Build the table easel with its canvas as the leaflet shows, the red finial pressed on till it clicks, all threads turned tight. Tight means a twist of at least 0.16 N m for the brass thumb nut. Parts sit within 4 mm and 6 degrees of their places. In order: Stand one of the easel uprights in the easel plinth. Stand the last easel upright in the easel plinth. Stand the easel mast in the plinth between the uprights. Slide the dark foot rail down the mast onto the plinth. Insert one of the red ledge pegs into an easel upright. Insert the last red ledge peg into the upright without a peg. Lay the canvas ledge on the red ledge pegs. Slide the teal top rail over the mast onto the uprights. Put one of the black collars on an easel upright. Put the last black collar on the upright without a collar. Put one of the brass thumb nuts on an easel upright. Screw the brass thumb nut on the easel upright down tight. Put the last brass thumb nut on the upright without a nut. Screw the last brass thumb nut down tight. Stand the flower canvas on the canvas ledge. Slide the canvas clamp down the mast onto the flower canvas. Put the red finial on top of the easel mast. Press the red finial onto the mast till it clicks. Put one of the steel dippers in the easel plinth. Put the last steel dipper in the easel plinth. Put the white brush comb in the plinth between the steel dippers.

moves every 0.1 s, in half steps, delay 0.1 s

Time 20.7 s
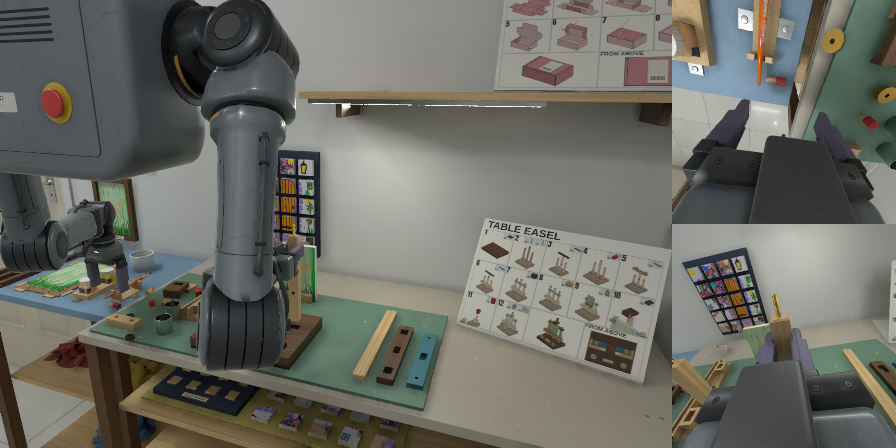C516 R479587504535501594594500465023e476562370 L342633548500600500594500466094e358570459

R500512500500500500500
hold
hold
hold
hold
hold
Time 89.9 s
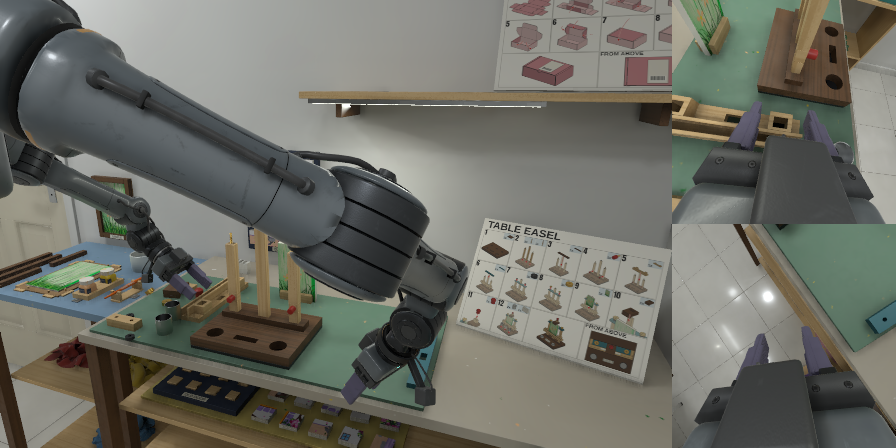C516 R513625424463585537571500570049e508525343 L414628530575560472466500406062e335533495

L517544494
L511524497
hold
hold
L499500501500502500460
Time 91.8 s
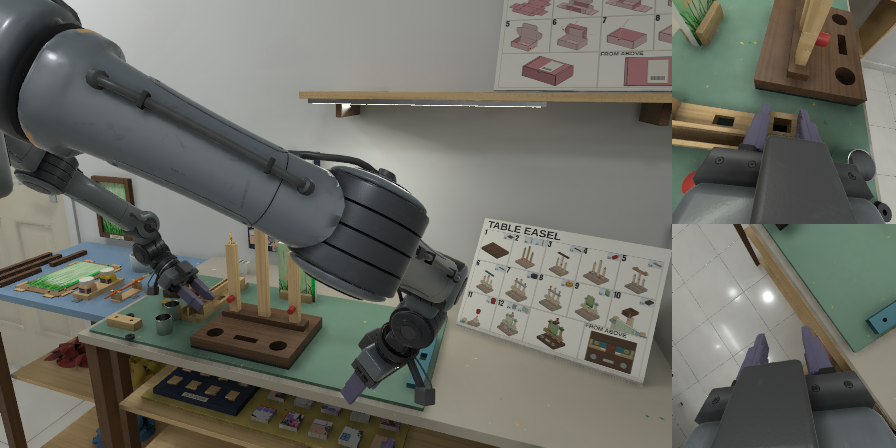C516 R513625424463585537571500570049e508525343 L417636529575560472465500406039e348538493

L500444503500494500500
L507444501500488500500
L513434499501480499500
L518420499501474499500
L520406500501468499500
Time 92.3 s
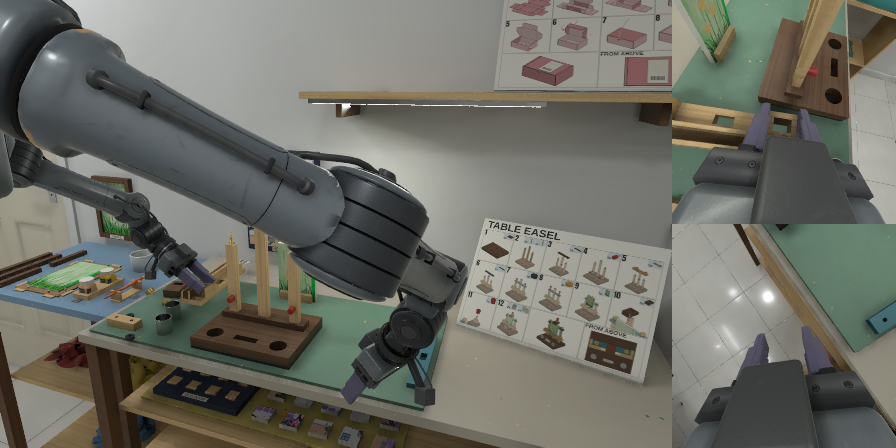C516 R513624424463585537571501570049e508525343 L419621529577561479474499403039e327534493

L525396497501466499500
L525394494500466497500e438464491
L525394494500466497500
L524394496501466499500
L524398496501466499500
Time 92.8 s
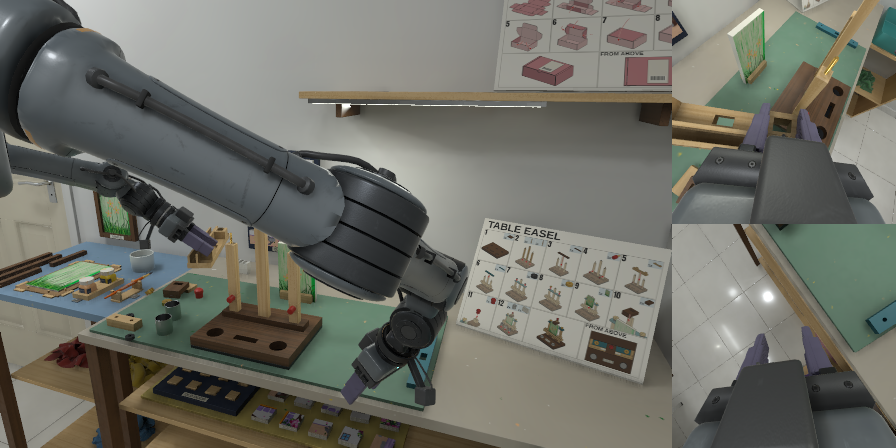C516 R513624424463585537571501570049e508525344 L424593528579561506508500400039e307526489

L523396497500466500500
L521398496500466500500
L523406497501464499500
L525418494501464499500
L528438492500470500500
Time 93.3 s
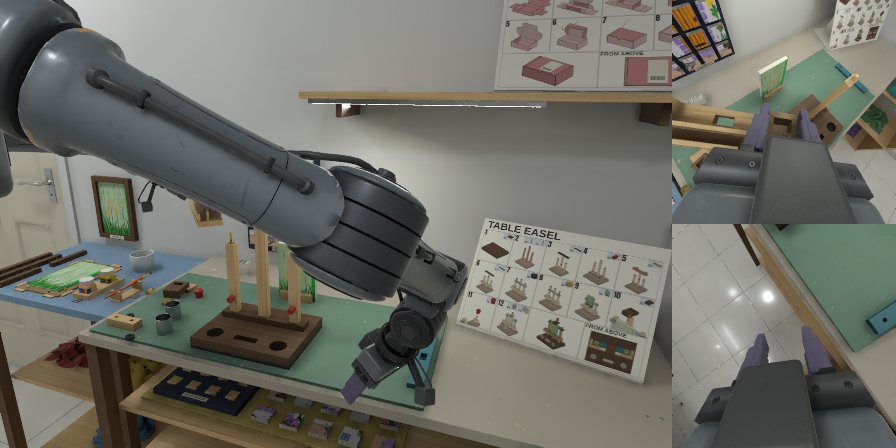C516 R513625424463585537571501570049e508525344 L430565527573560533541500409039e304520491

L531452492501474501500
L548460483501472501500
L569464473500470500500
L585476466500468500500e657558505
L591490464501466501500e675560484
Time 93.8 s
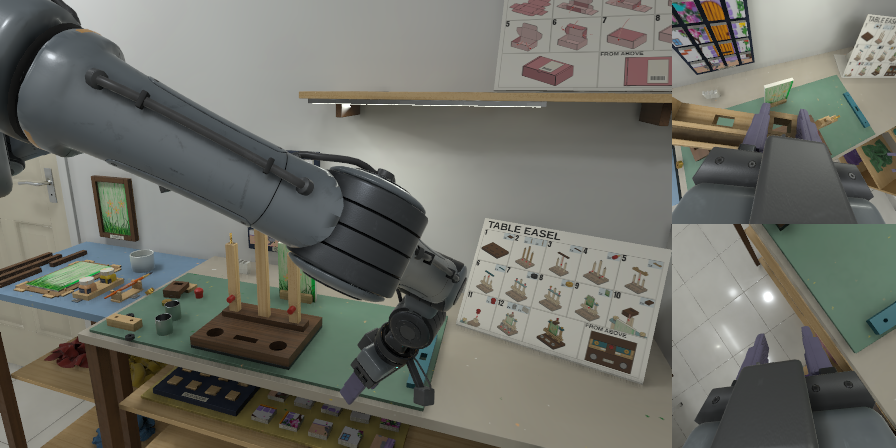C516 R513625424463585537571501570049e508525344 L442551523561560552566499425039e325531494

L589496462501466501500e671566451
L584500462500466500500e647552438
L581504462499470501500e620520454
L577504464500474503500e603492474
L569502468501474501500e593478481
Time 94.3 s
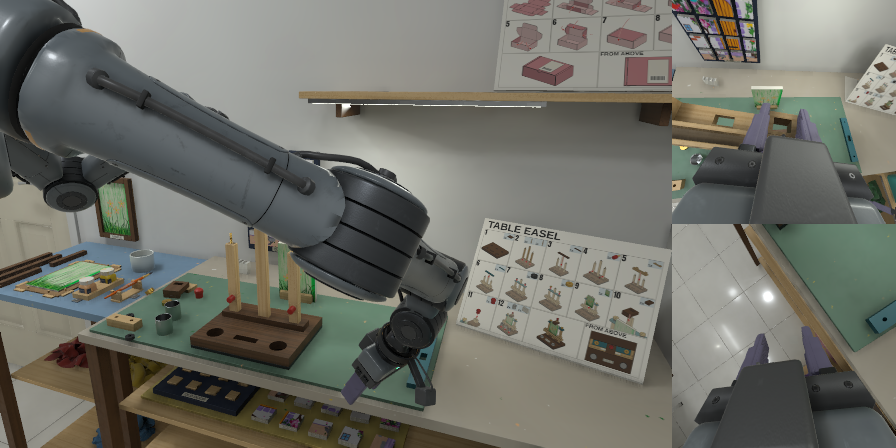C516 R513625424463585537571501570049e508525343 L466549513541560569586499449039e367544484

L561502471501476501500
L541508479500484500500
L521512490
L507514499
L501512501
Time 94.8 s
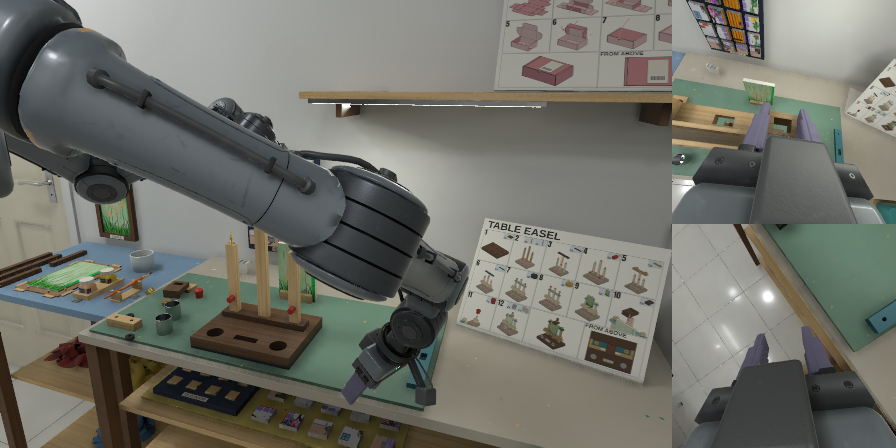C516 R513625424463585537571500570049e508525343 L479551506528560575594500466039e384538480

L500506500
hold
hold
L500500500500498503500
hold
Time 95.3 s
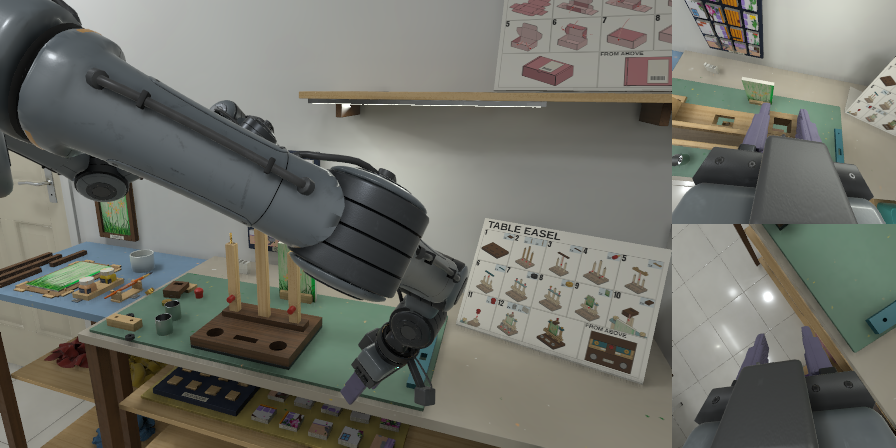C516 R513625424463585537571501570049e508525343 L480552506528560575594500465039e384538481

hold
hold
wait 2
L500500497501502499500
L500504497
L500512500
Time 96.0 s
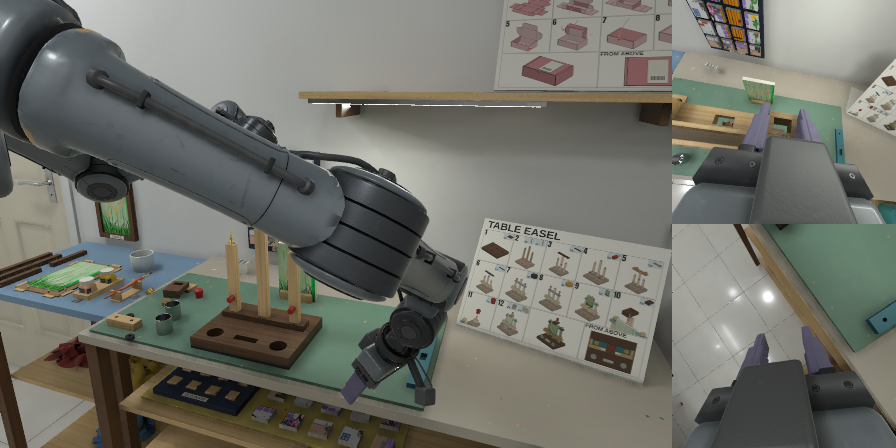C516 R513625424463585537571500570049e508525343 L480552506528560575594500465039e384538481

L500518500
L500516500
L499516501
L499520501
L500526500
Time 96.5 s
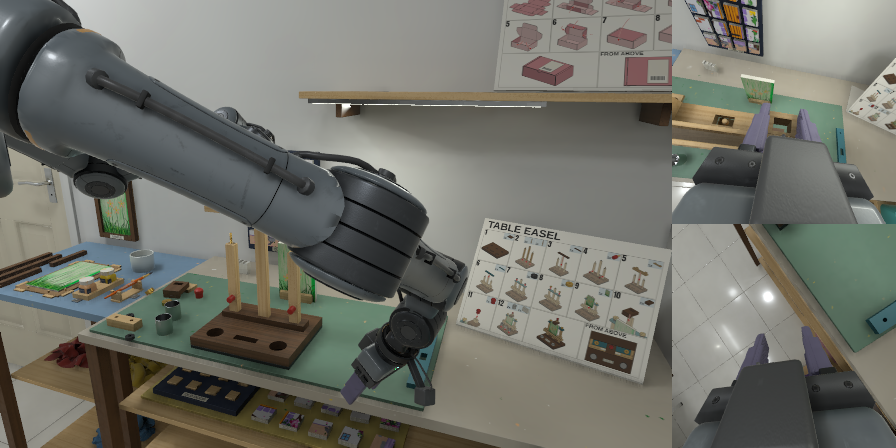C516 R513625424463585537571501570049e508525343 L480557506528560575594500465039e383537483

L500538500
L500552500
L500560500
L499560501
L499548501
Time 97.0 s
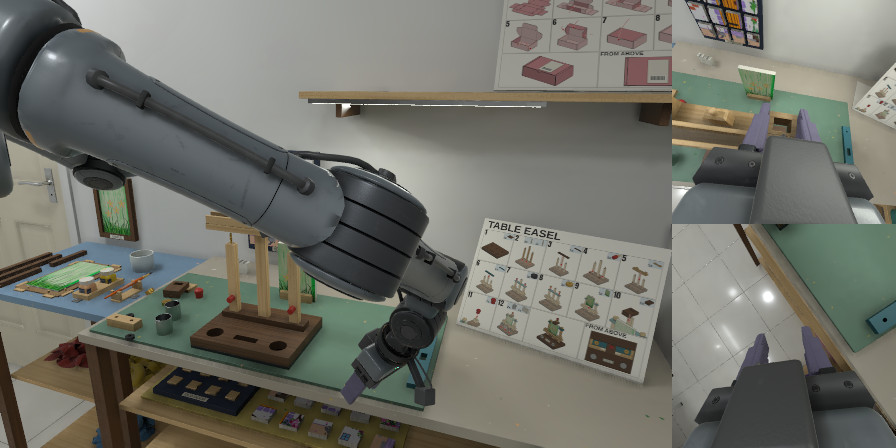C516 R513625424463585537571500570049e508525343 L480569506528560575594500465039e382533487

L500534500
L501524499
L499518499
L499516499
L500518500
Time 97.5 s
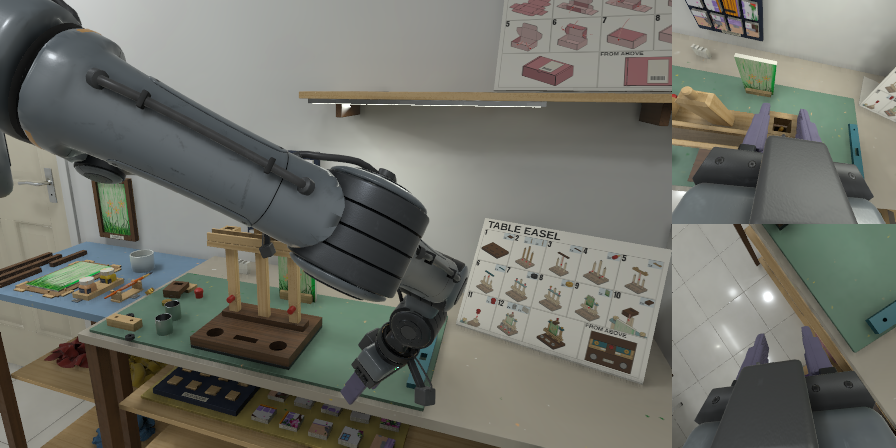C516 R513625424463585537571500570049e508525343 L480578506528560575594500465039e382531488

L501526501
L500538500e513488501
L499560499
L500576500
L499588501
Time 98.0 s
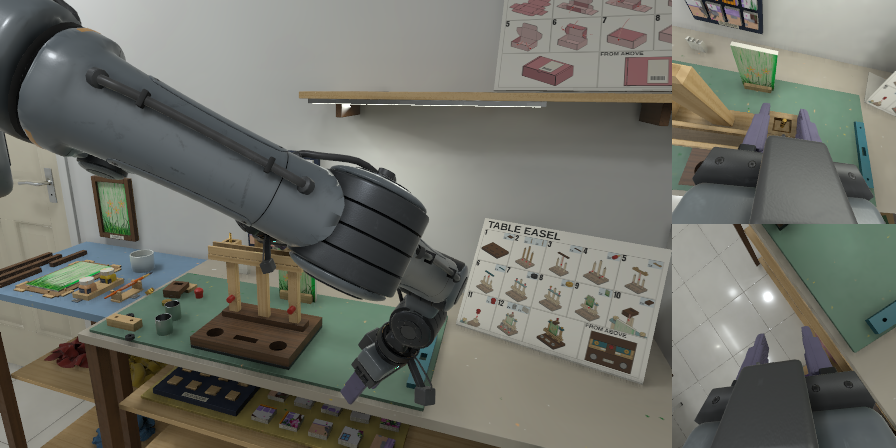C516 R513624424463585537571500570049e508525344 L480589506528560575594499465039e385528488

L500588500
L500572500
L499552499
L497536500
L499524499e511502492
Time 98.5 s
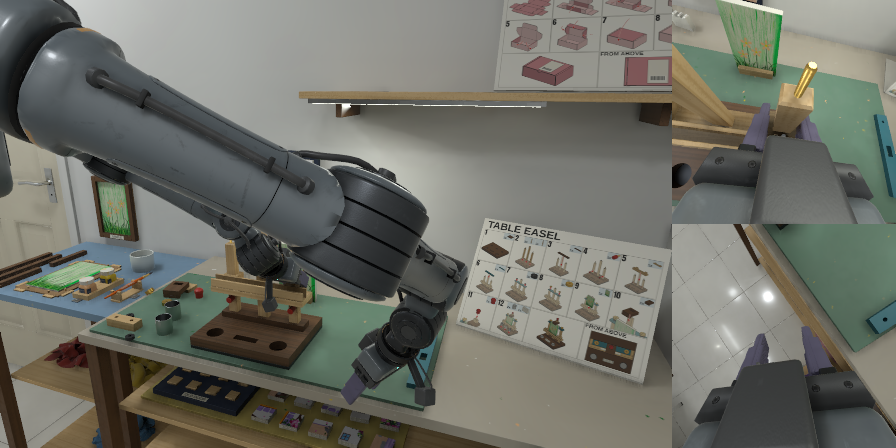C516 R513625424463585537571501570049e508525344 L480609506528560575594499465039e390530483

L500512500
hold
hold
hold
L499504501500500500514
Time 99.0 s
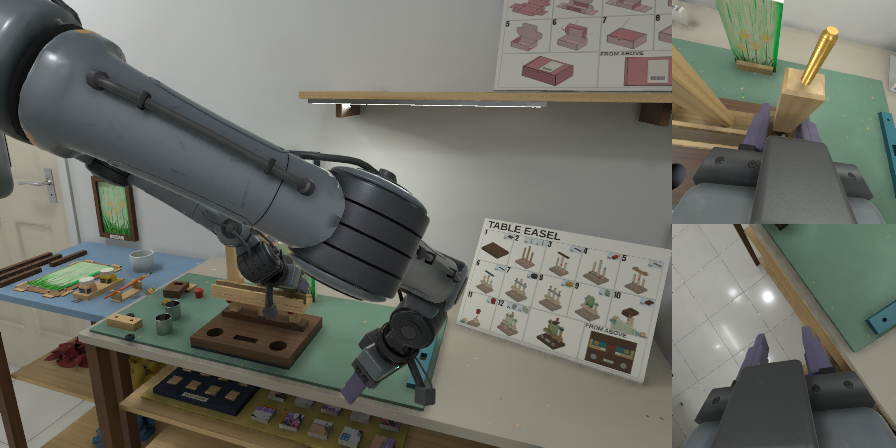C516 R513624424463585537571500570049e508525343 L480612506528560575594500465039e392531482

hold
L497502500
hold
hold
hold
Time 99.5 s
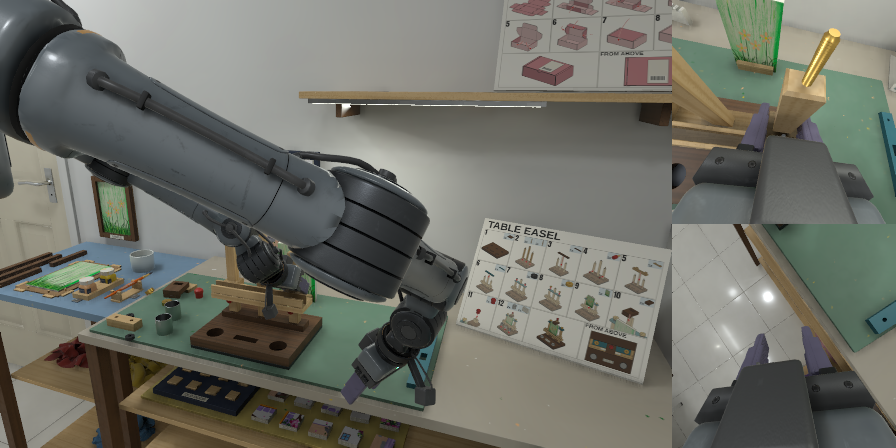C516 R513625424463585537571500570049e508525343 L480613506528560575594500465049e391531482

hold
hold
hold
L494486483
L487472465
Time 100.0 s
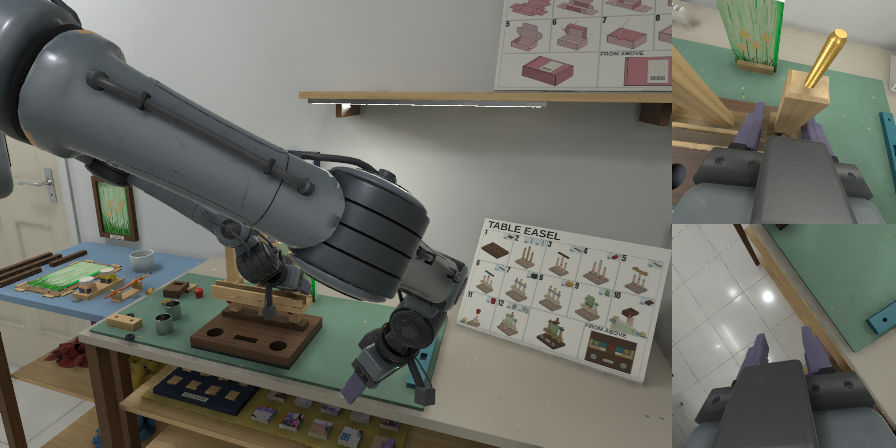C516 R513625424463585537571500570049e508525343 L479612506528560575594500465053e391531482

L483466457
L483462455
L483452449
L482444445
L485430453
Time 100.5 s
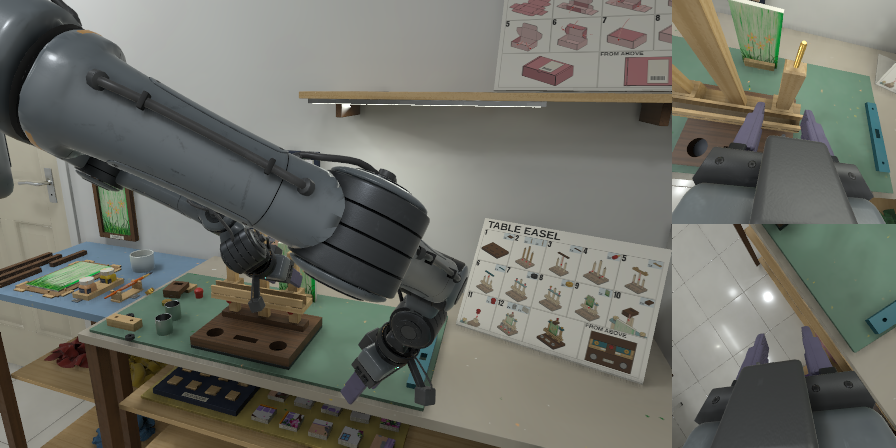C516 R513624424463585537571501570049e508525343 L475600492528560575594499465053e385534484

L489420472
L500414500
L508412523
L511412534
L513416535
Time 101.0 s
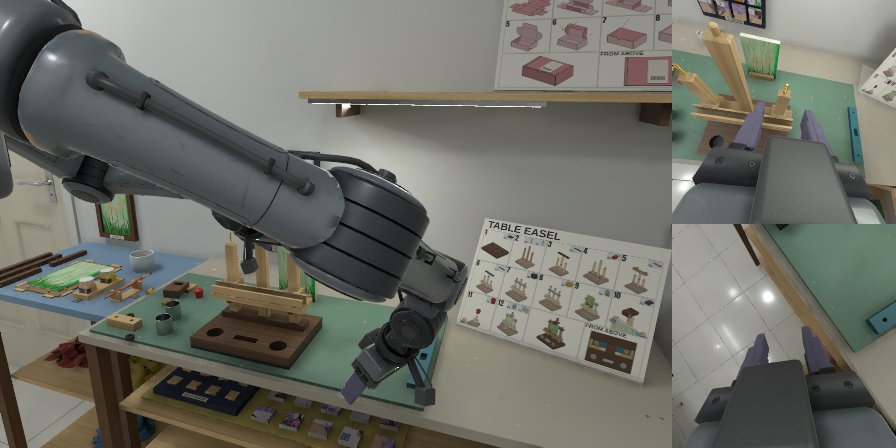C516 R513624424463585537571500570049e508525343 L474577491528560575594499465053e378540483

L511428528
L510444521e510502490
L504470513e510502493
L501490504
hold
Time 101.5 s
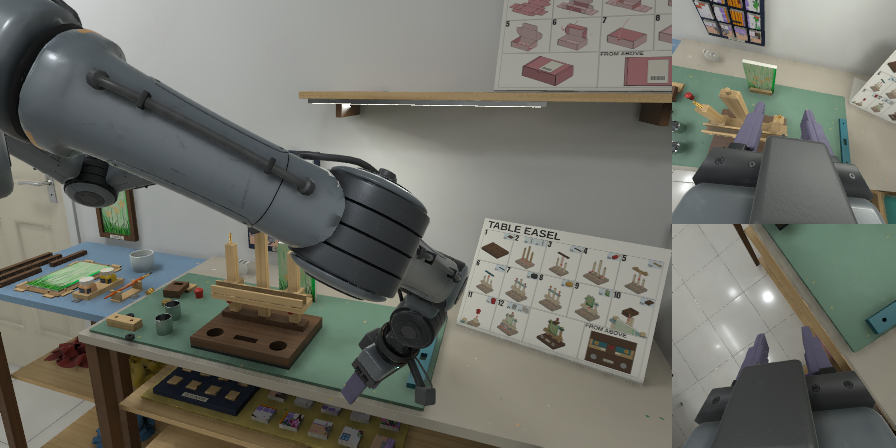C516 R513625424463585537571500570049e508525343 L476563497528560575594500465053e379541481

hold
B501500500
B508504500
B520510501
B533516501
B543521501
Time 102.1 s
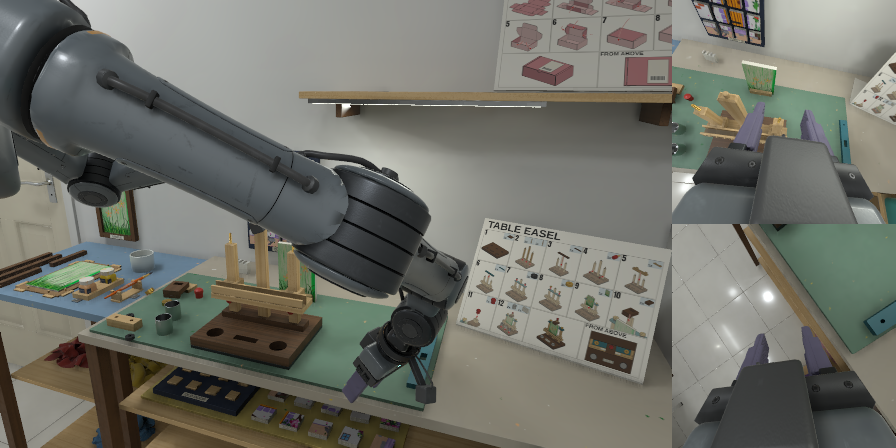C516 R514625428463585537571501570049e509525348 L477563500528560575594500465053e381541485

B549524501
B550524501
B547522501
B539519501
B528514501
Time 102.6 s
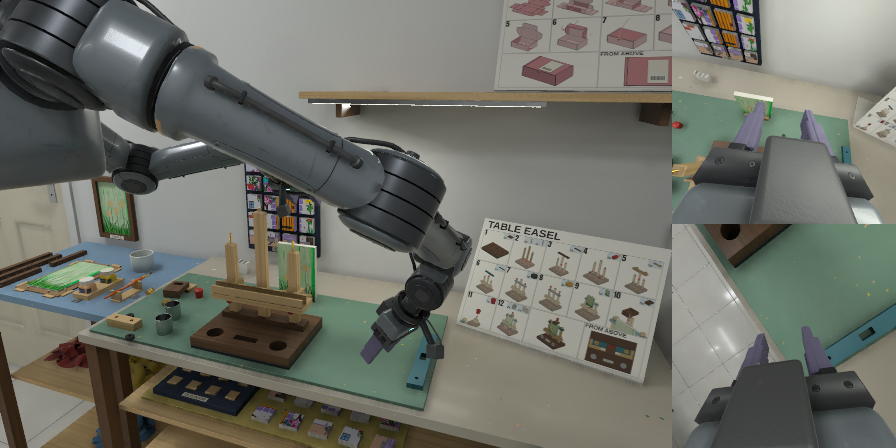C516 R524624457462585537571500571049e519525375 L487562529528560575594500466053e390541512

B515507500
hold
hold
hold
hold
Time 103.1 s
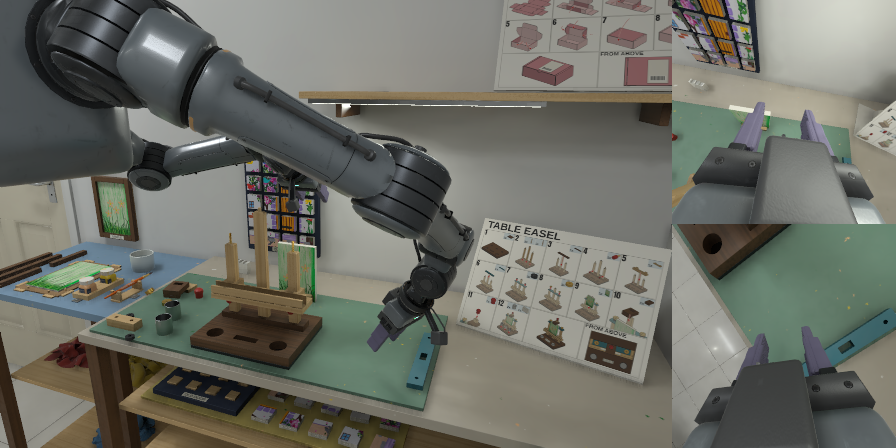C516 R527625464462585537571501571049e522525384 L489563536528560575594500466053e393541521

hold
hold
hold
R506502500499510499507 L474492517500500500540
R511504500496520499500 L448482535500500500540
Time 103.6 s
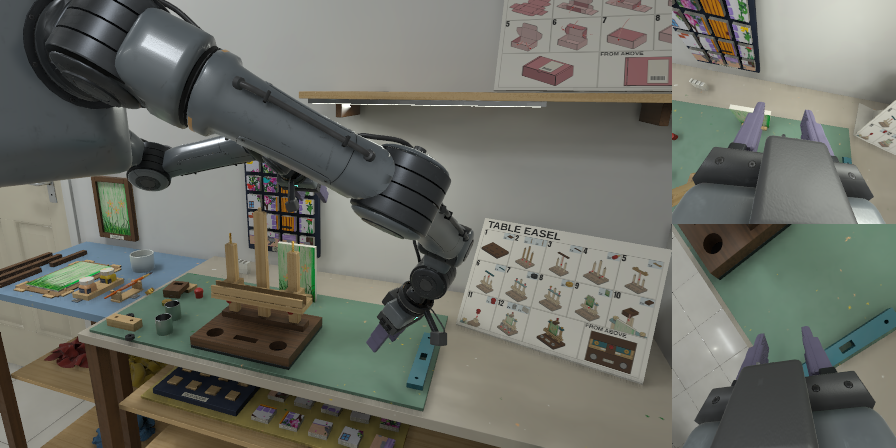C516 R527625465462585537571501571049e522525383 L489563537528560575594500466053e393541520

R513506499494526500500 L426476548500500500540
R520506500496530499500 L418472553500500500540
R524506499494534497500 L413470558500500500528
R521508499493534499500 L412472556
R521508499493534499500 L411474558e427524483
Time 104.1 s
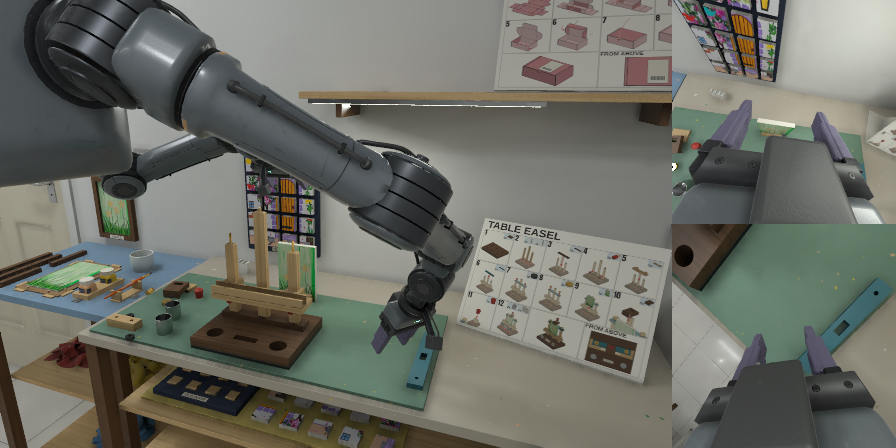C516 R532626464474587541587502550056e521527378 L470556550528560575594499465093e373547522

R521506499494534497500 L412478559e431522478
R521506496494534497500 L412484559e431518478
R520508497494532500500 L412488556e434516476
R520508497493532499500 L421492551e444512477
R523506497494534497500 L438496542e456508481
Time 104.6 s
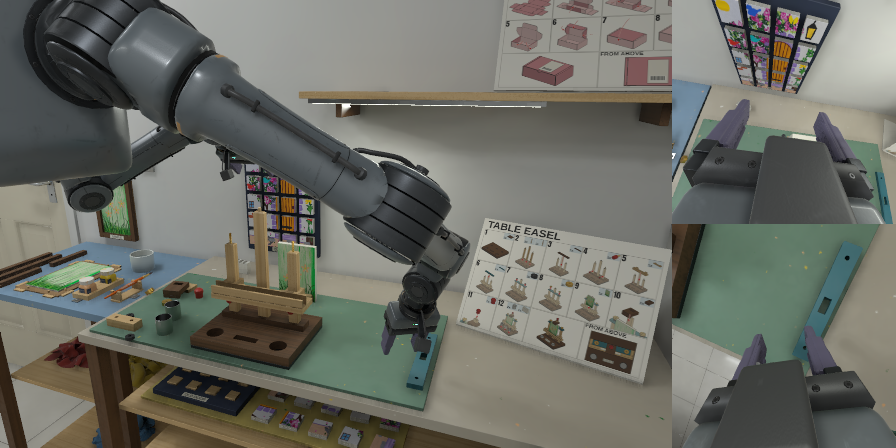C516 R538628464488590542598504519056e520529375 L445551566528560575594499465094e353554516

R524506496494534497500 L465498524e476502490
R523508494493534499500 Le493500499
R521506496493532499500
R520506497494532497500
R517506497494528497500
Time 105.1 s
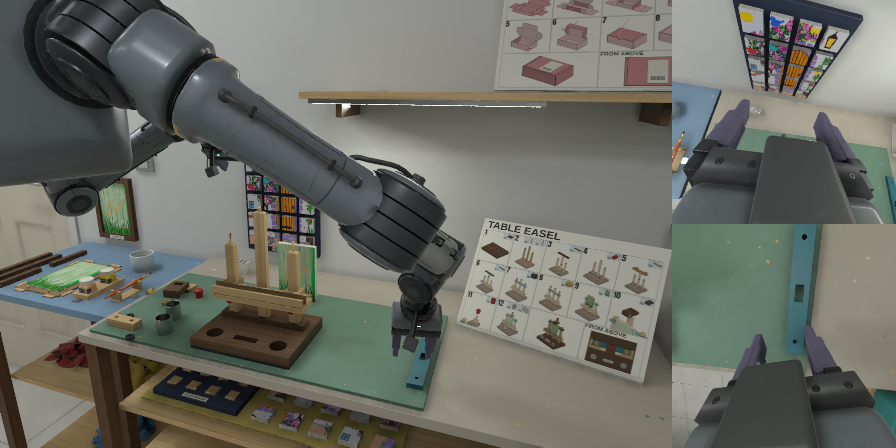C516 R544630462503593537599502487056e518531374 L436550572528560575594499466094e347555513

R513506496496524499500
R508504497497516500500
R506502497497510500500
R506500500499506499500
R504500501499504499500
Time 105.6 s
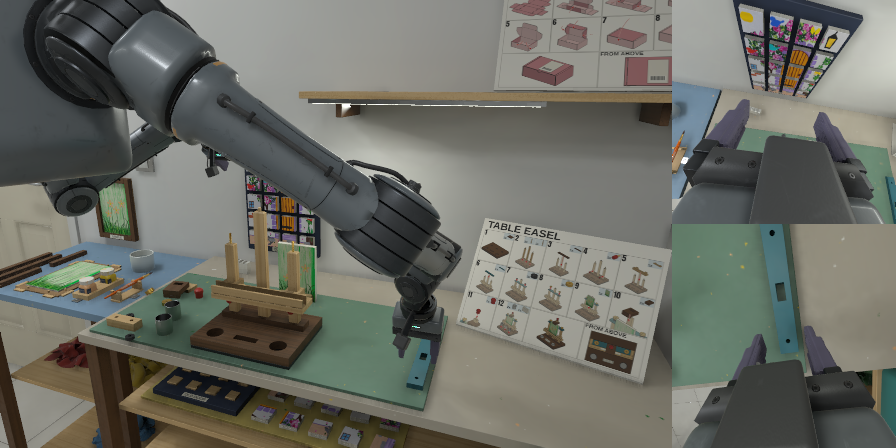C516 R547631462511594532595500467056e517533375 L436550572528560575594500466094e347555513

R501500499500502500500
hold
hold
hold
hold
R501526504
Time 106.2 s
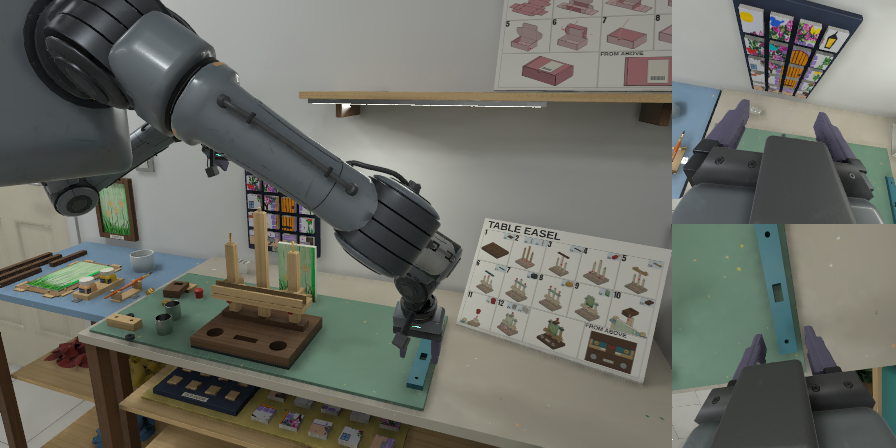C516 R548631462512594532594500466056e517533375 L436550572528560575594500466094e347555513

R503550508
R500556511 L499500501
R501548507
R501530501
hold
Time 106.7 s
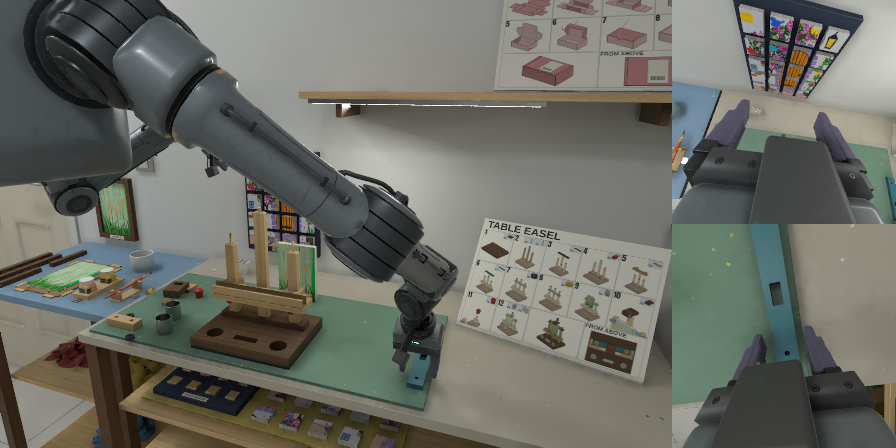C516 R548642463512594532594500466056e514538382 L436550572528560575594500466094e347555513

hold
R500500500500500500460
R500500500500500500460
R501500501500500500460
R501500501500500500460
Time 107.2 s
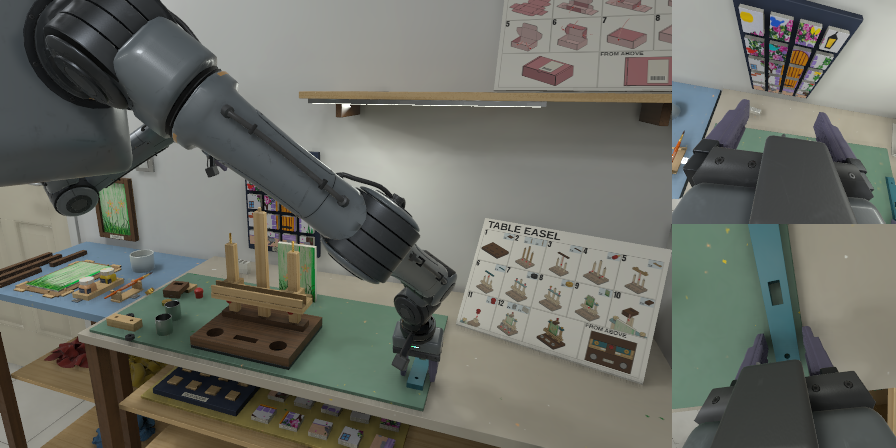C516 R548644463512594532594500466044e513538383 L436550572528560575594500466094e347554513

R500500500500500500463
hold
hold
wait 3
R499476501
R494452503
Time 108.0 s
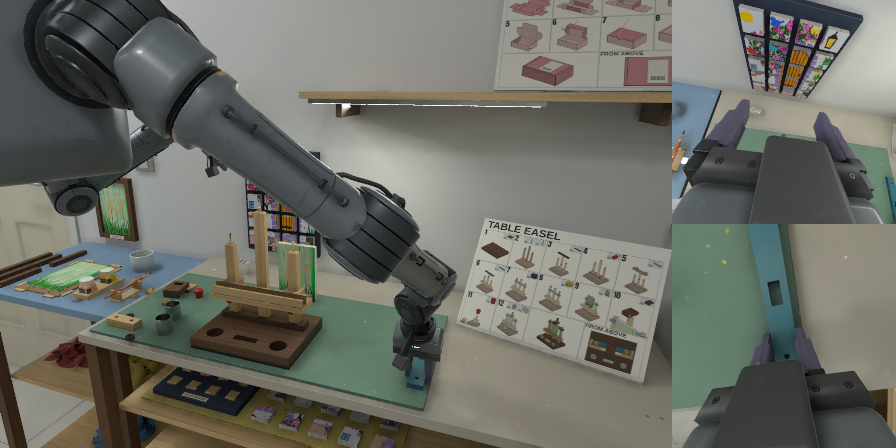C516 R548643463512594532594500466033e513538383 L436550572528560575594500466094e347555513

R490448507500494500500e520476480
R483456511500488500500
R470452518500480500500
R457446525500474500500
R449436531500468500500
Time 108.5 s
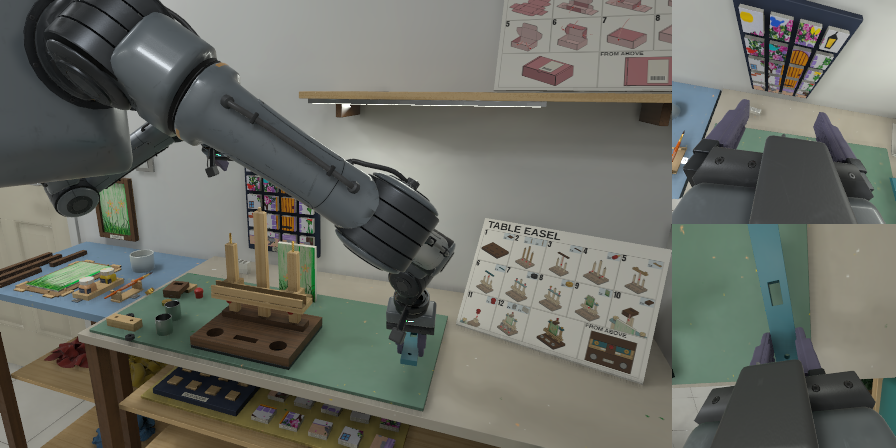C516 R542629467509594533597499477033e518533378 L436550572528560575594499466094e348555513

R443428534500466503500
R440424534500464503500
R439424532500464500500
R438426534500464500500
R439426535500464500500
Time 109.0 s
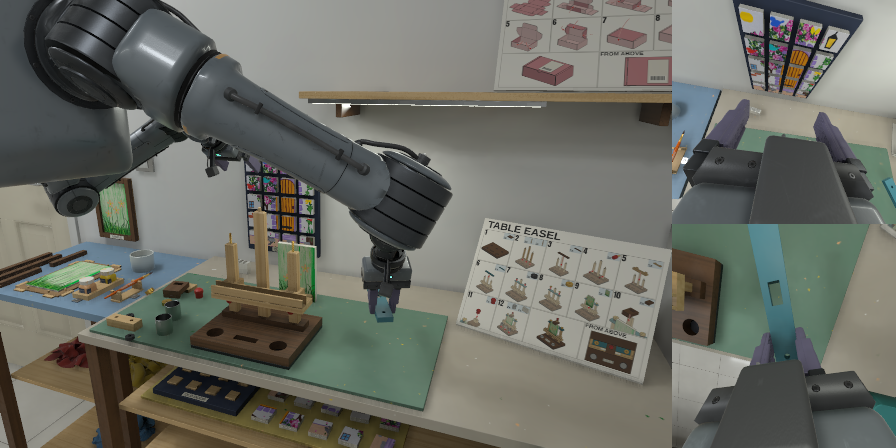C516 R526609476497594534599499510033e521527380 L436550572528560575594499466094e348555513

R439424535499464501500e513468538
R439424535499464501500
R440424534500464500500
R439426532501464501500e511452548
R439426532500464503500e515428552
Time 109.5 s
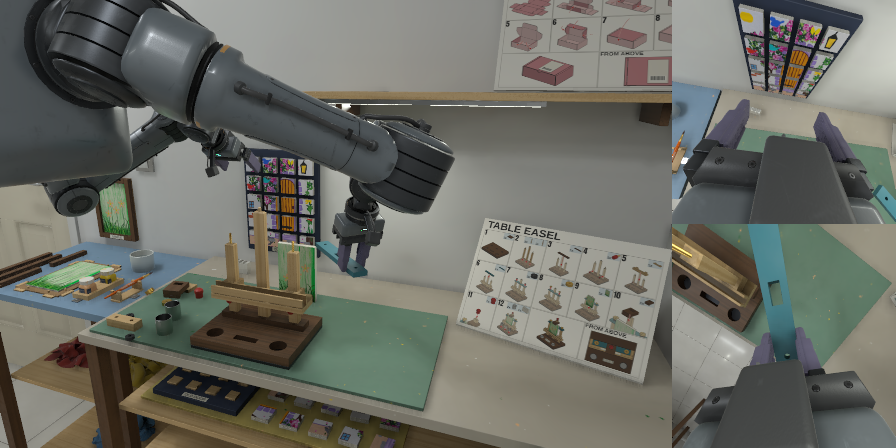C516 R509588485486594531590499544033e524519390 L436550572528560575594500466094e347555513

R442424532499464501500e512418555
R439424532500464500500e507414558
R440426531500464500500e500408559
R440426531499466501500e491410559
R442424532500466503500e486418557
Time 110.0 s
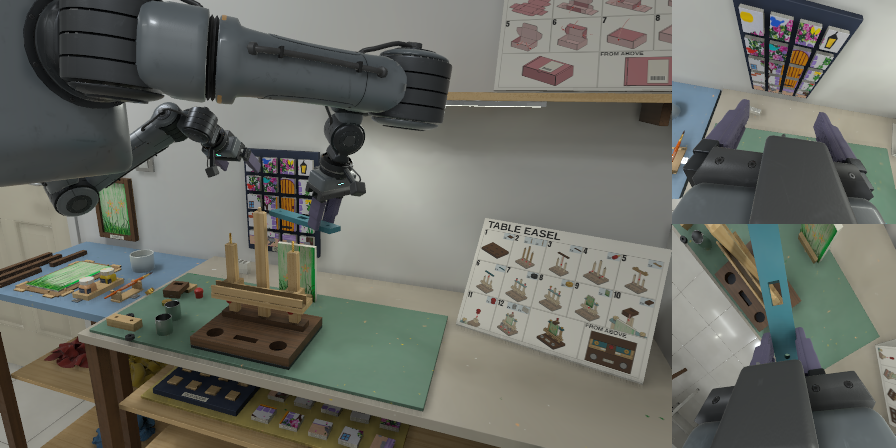C516 R493567494476594523570500572033e527497406 L436550572528560575594499466094e347555513

R448432527500466500500e479428549 Le497498503
R455444525500468500500e477444545
R459466521500474500500
R462486521501480501500
R460512522501480501500
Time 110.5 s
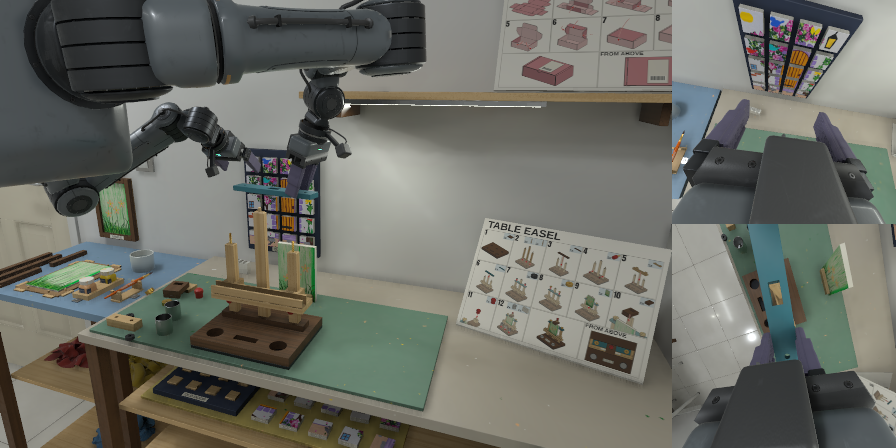C516 R479552501470594515546500589033e521479419 L436550572528560575594499466094e347555513

R462530524500478500500
R472534517500486500500
R486528508
R496518501500498500500
R500510500
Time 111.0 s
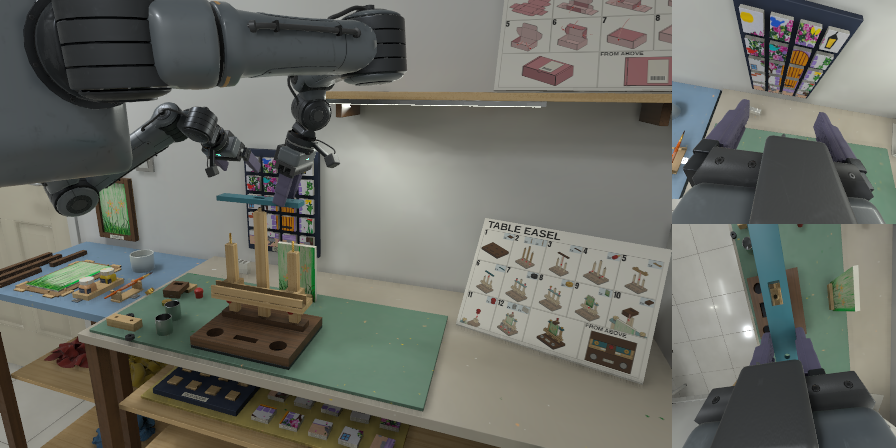C516 R472560505468594511535500594033e516482428 L436550572528560575594500466094e347555513

hold
hold
R500500500
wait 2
R500502497501502501500
R499504496501502504500
